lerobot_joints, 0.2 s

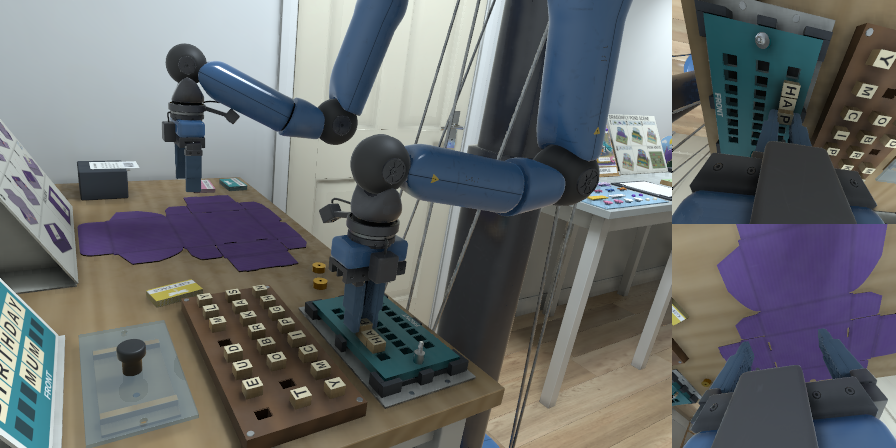R joints 10 9 104 0 -113 -10, 475 -283 111, 0 0 -100, 0 -100 0, 94. L joints -6 -16 116 0 -99 97, 332 191 27, 0 0 -100, 100 2 0, 19. Torso joints 790. Base. Camera 663 676 369, -47 -82 -33, -88 46 9
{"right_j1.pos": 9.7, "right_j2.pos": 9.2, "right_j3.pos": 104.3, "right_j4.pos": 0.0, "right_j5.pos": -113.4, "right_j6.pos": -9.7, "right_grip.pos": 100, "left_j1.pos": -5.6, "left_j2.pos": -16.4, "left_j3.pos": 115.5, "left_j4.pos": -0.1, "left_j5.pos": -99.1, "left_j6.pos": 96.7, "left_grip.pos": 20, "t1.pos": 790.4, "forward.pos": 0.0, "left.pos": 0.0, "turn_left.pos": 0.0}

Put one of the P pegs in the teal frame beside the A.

{"right_j1.pos": 9.7, "right_j2.pos": 9.2, "right_j3.pos": 104.2, "right_j4.pos": 0.0, "right_j5.pos": -113.4, "right_j6.pos": -9.7, "right_grip.pos": 100, "left_j1.pos": -5.6, "left_j2.pos": -16.4, "left_j3.pos": 113.8, "left_j4.pos": -0.1, "left_j5.pos": -97.5, "left_j6.pos": 96.7, "left_grip.pos": 36, "t1.pos": 790.4, "forward.pos": 0.0, "left.pos": 0.0, "turn_left.pos": 0.0}
